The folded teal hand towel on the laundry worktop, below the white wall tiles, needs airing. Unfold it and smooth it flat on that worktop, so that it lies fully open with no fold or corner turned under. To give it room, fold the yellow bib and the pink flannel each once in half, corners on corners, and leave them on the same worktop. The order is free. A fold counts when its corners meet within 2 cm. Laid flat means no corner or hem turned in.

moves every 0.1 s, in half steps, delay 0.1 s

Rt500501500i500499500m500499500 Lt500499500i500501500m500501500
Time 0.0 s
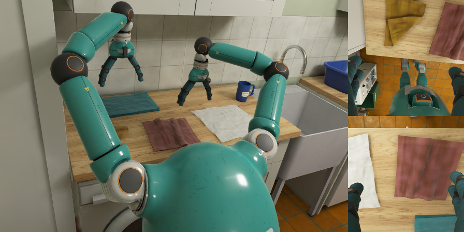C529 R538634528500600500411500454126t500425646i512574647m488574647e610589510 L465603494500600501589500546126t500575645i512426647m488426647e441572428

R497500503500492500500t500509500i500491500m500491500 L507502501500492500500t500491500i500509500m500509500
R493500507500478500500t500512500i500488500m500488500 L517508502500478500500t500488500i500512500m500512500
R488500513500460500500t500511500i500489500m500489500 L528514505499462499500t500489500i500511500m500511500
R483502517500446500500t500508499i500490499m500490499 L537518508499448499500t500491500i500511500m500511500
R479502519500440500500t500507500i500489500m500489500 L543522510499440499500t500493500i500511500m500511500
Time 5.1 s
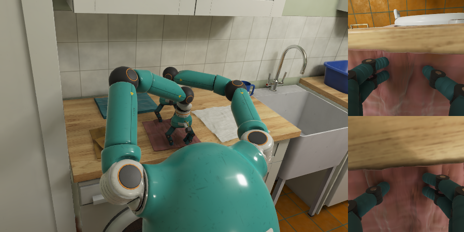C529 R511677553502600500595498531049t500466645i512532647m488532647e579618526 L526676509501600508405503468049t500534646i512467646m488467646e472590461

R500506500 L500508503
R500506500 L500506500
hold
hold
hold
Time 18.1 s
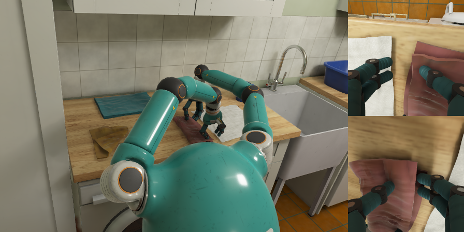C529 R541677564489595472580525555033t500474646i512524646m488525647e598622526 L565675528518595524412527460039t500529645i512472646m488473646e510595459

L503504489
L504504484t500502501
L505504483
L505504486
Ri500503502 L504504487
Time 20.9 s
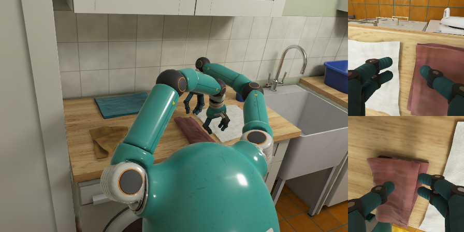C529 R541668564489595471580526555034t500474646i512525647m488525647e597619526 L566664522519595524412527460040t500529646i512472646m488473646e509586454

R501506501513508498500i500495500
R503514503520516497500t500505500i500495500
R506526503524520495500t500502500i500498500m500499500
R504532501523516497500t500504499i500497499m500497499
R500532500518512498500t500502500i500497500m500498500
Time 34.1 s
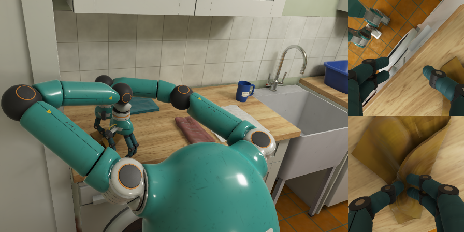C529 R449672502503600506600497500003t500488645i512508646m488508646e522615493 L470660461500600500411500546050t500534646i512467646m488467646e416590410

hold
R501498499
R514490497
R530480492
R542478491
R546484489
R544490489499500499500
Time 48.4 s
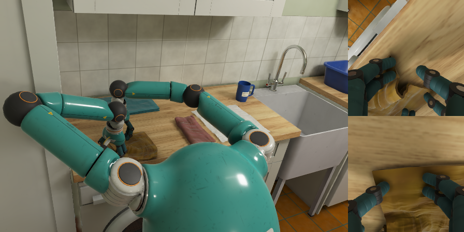C529 R460679507501600501584499554049t500466645i512533647m488533647e534620508 L458676477488596524409480536030t500524645i512477647m488477647e414597415

R500506500
hold
hold
R492506512500504500500i500501500
R484506523500510500500t500499500
R479504530500512500500
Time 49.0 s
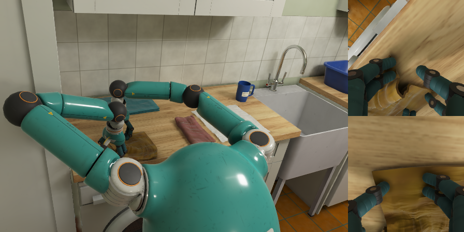C529 R460679508501600501585499553049t500466645i512533647m488533647e534620507 L458676477488596524409480536030t500524645i512477646m488477647e414597415

R480504533500512500500
R478504532501512501500
R478504532501512501500
R479504530501512501500m500501500
R481504526501510499500t500500501
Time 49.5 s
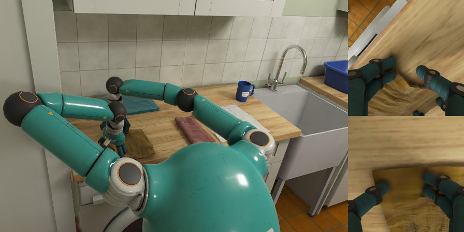C529 R454679516501600501591499542050t500466645i512533646m488533647e528622502 L458676477488596524409480536030t500524645i512477646m488477647e414597415

R486504517501506499500
Li500497502
hold
Rt500499500
R499504501 L497504500t500505500i500492502m500495500
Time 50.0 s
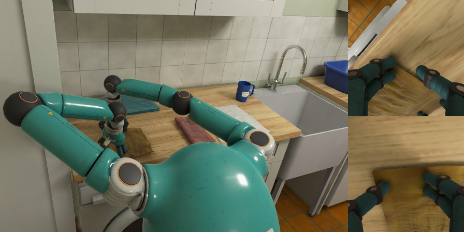C529 R452679519501600502592498539050t500466646i512533646m488534647e523623497 L458676477488596524409480536029t500524645i512478646m488477647e414597415

R499496501 L497490500t500510500i500484501m500490500
R499484501t500498500m500499500 L499472501500498500500i500482501e507484490
R500470500 L503462503500490497500i500484500
R503458500t500499500 L511458503500480494500i500497499
R507450501501500501500t500501500 L530450509497464489500i500504499
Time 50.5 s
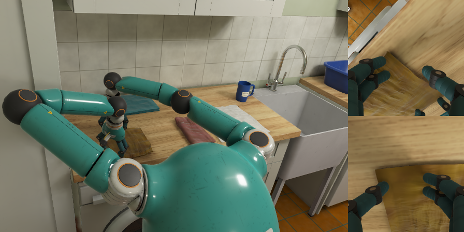C529 R452676519501600502592498539051t500465646i512533647m488533647e523622497 L458672477488597523408481533051t500533645i512462648m488468647e415594413

R511454505t500501500 L548448516495450485500i500506499
R516458510 L558462520495444482500
R519466509501502499500 L557478518497444480500e535474539
R520476508 L550492514497448483500
R523486511 L541496512498454484500i500501500
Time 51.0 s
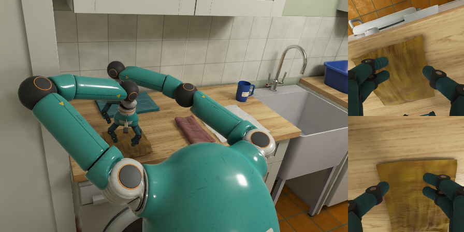C529 R455664521501600503592498538050t500466646i512533647m488533647e526615498 L470661481493599516401495491050t500534645i512466647m488467647e422588421

R523494511501500501500 L533500509498464487500
R519496509 L523500508498474490500
L513500504498486496500
hold
hold
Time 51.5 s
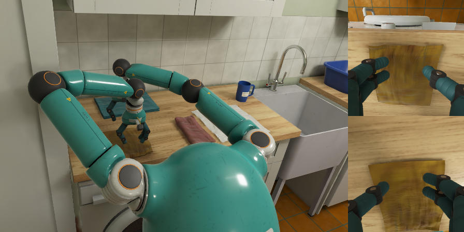C529 R460662523500600504593498538050t500466646i512533647m488533647e532613504 L478660483499599513408504462050t500534645i512467647m488467647e426585426

L499500499500500500500
R500502500 L499504501
R501516499 L497516509
R501530499501500499500 L495530514501500499500
R501544499 L492544517
R501550496 L492550517
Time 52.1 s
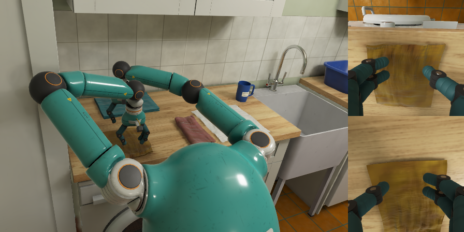C529 R460664523501600504592498538050t500466646i512533647m488533647e532614505 L478662484499599513408504462050t500534645i512467647m488467647e426587427

R500548497 L495546514
R501538499499500499500 L497538509
R501532499 L499530504501500499500
R500526497 L499526499
R499516499 L500516500e502502504
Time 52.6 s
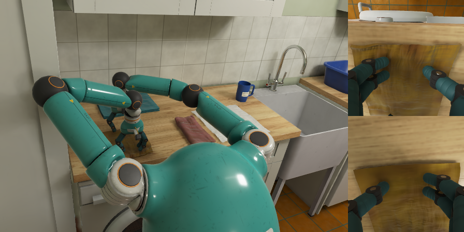C529 R461676522502600504592497538050t500466646i512533647m488533647e533620507 L476675488500599513408505462050t500534645i512467647m488467647e425592432

R500506500 L500506500e504496501
hold
hold
hold
hold
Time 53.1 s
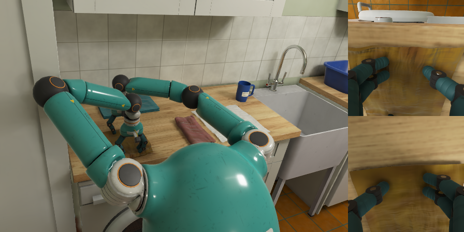C529 R461678522502600504592497538050t500466646i512533647m488533647e533621507 L476677488500599513408505462050t500534645i512467647m488467647e425592432

hold
R500504500 L500504500
R500508500 L500506500
R500510500 L501508501
R500508500 L501508501
R501510501 L499508501
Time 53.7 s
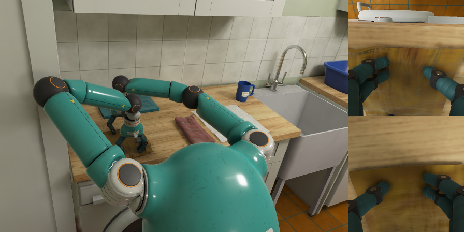C529 R460679522501600504592497538050t500466646i512533647m488533647e533621507 L477677488500599514408505462050t500534645i512467646m488467647e425592433

L499508501t500500501
Ri500499500
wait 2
R503508503t500505500i500495500m500495500 L501508501t500495500i500505500m500505500
R506508503 L504508504
R507508504i500495500 L506508506m500505500
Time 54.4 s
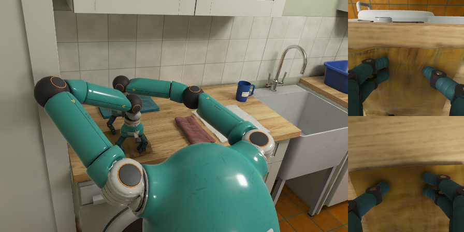C529 R461679522501600504592498538050t500466645i512533646m488533646e534621508 L477677488499599513408504462050t500534645i512467646m488467647e426592433

R507508504t500505500i500495500m500495500 L506508506t500495500i500505500m500505500
R507508504t500505500i500495500m500495500 L506508503t500495500i500504500m500505500
R507508504t500505500i500495500m500495500 L506508503t500495500i500504500m500505500
R509508503t500505500i500495500m500495500 L507508504t500495500i500504500m500505500
R509508503t500505500i500495500m500495500 L507508504t500495500i500504500m500505500
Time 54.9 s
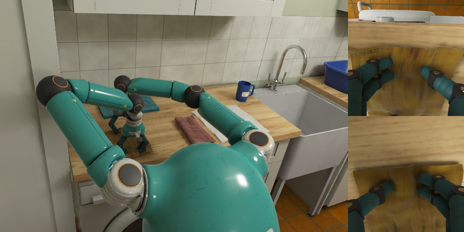C529 R462679522501600504592498538037t500472645i512526647m488526646e535621509 L478677488499599513408504462038t500530645i512474646m488475647e427592435

R507510504t500505500i500495500m500495500 L507508504t500495500i500504501m500505500
R509508505t500505500i500495500m500496500 L507508504t500495500i500504501m500505500
R510508504t500505500i500495500m500495500 L507508504t500495500i500504501m500505500
R509510503t500505500i500495500m500496500 L506508506t500495500i500504500m500505500
R507508504t500505500i500496500m500496500 L506508506t500495500i500504500m500505500
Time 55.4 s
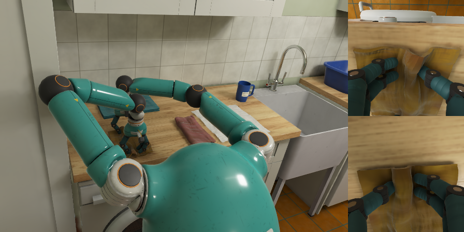C529 R464679523501600504592497538024t500477645i512519646m488519646e537621510 L480677489499599513408504462026t500525645i512481646m488482647e428592436

R507508504t500505500i500496500m500496500 L504508504t500495500i500504500m500505500
R510510504t500505500i500496500m500496500 L506508503i500504501m500505500
R510510504t500505500i500496500m500496500 L507508504t500496500m500505500
Rt500504500i500496500 Lt500496501i500504501m500506500
R507508504t500502501i500496501m500497501 L503508503t500496501i500504501m500505500
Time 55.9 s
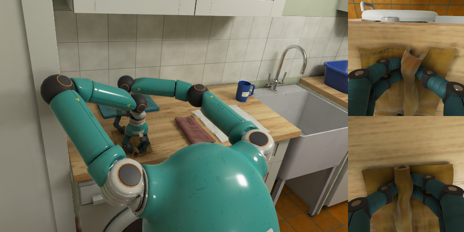C529 R465679523501600504592498538013t500483645i512513646m488513646e539621512 L481677490499599514408505462015t500520645i512487646m488488647e429592437

Rt500499500i500496500m500496501 Lt500496501i500504501m500506500
Ri500495500 L501510501t500494499i500504500m500506499
Ri500494500m500494500 Lt500499499i500505500m500507499
R501510501i500494500m500494500 Li500506500m500506499
Ri500493500m500494500 Lt500499500i500501500m500503500
